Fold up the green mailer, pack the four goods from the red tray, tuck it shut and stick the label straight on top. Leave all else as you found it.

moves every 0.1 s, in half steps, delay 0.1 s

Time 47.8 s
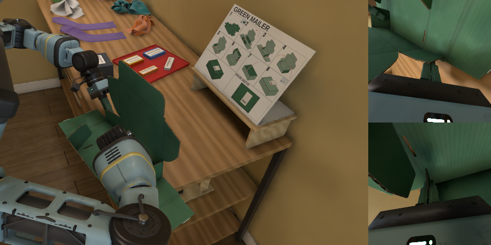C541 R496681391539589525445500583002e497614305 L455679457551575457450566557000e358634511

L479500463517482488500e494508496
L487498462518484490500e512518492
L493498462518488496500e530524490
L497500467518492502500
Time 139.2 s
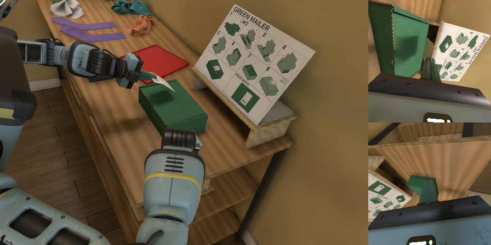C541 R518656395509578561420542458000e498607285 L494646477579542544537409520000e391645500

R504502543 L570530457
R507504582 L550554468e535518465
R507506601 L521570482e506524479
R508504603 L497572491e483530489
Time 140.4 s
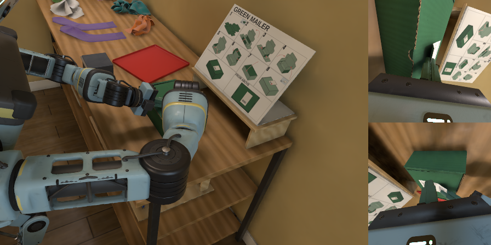C541 R522659452509579561420542457000e505609339 L506666467579542544537409520000e401654488

R510506596
R508504590
R505502559
R502500525
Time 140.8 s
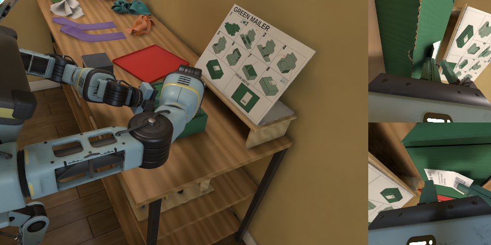C541 R523660472508579561420542457000e496613362 L506666467579542544537409520000e401654488

hold
R503500497
hold
hold
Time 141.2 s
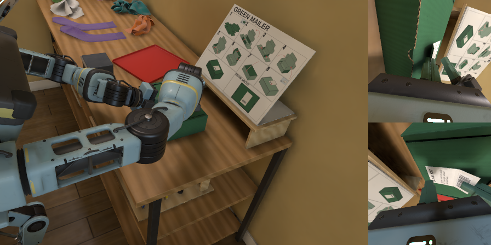C541 R524660473509578561420542458000e494613366 L506666467579542544537409520000e401654488

R491520518
R483540536
R483542531
R494530513
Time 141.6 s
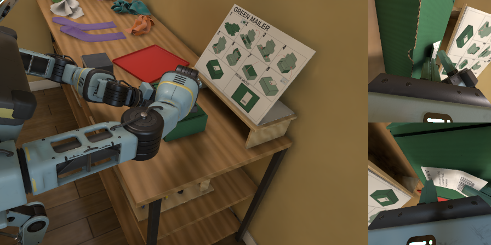C541 R521666478509579561420542458000e491616370 L506666467579542544537409520000e401654488

R500520500
R500520500 L499502498498500501512
L494500494
R500514500 L484498491
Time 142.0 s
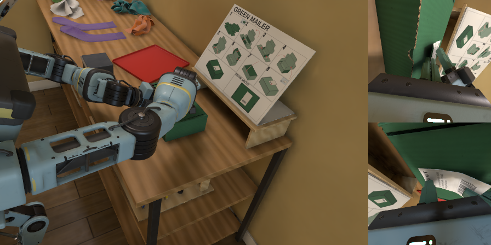C541 R521667478509578562420543458000e489617372 L506666467579542544537409521008e401654488

R500496500 L470500485
R495476498e508476493 L459496486500500500505
R472472486 L456490519
R448486471 L458490557500500500508
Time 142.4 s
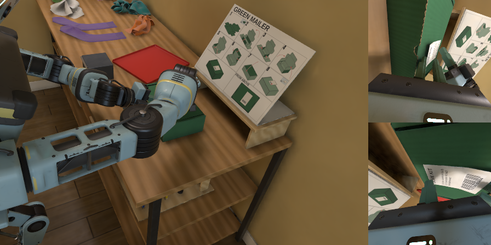C541 R520664478509578562420543458000e490615371 L499665465580542543537409521017e398655489

R456516475 L466488579e439470550
R480542490 L477490588499502503510
R495538498 L491490592497504503500
L502490592496506501510
